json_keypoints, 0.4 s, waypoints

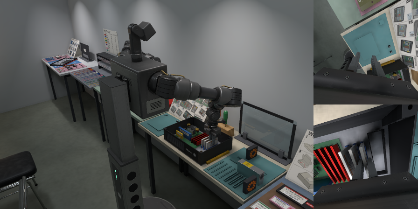R 463 -176 61, 0 0 -100, 2 -100 0, 13. L 372 374 232, 0 0 -100, 80 -61 0, 33. Base. Camera -601 -1277 1054, 46 78 -42, 84 -53 -7
{"right": {"points": [463.2, -175.7, 181.3, 463.0, -159.0, 61.3, 463.8, -192.3, 61.3]}, "left": {"points": [372.0, 373.4, 351.9, 393.6, 357.3, 231.9, 351.0, 389.7, 231.9]}, "base": [0.0, 0.0, 0.000]}

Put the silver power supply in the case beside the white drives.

{"right": {"points": [462.6, -175.6, 188.0, 462.4, -158.9, 68.0, 463.1, -192.2, 68.0]}, "left": {"points": [371.8, 373.3, 352.0, 393.5, 357.3, 232.0, 350.9, 389.7, 232.0]}}
